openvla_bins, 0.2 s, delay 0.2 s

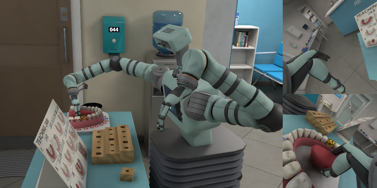R -356 114 1773, 14 93 34, 15 31 -94, 45, tips 12 15 105, 17 74 108, 3 72 105. L 88 86 940, -3 95 32, 68 -21 70, 81, tips 13 10 103, 18 -89 104, 3 -90 105. Base. Camera 736, 3 -95 -32

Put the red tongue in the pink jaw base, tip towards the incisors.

128 131 129 128 128 128 96 128 128 128 128 128 128 128 128 128 128 128 128 128 128 128 255 128 128 128 128 128 128 128 128 128 128 128 128
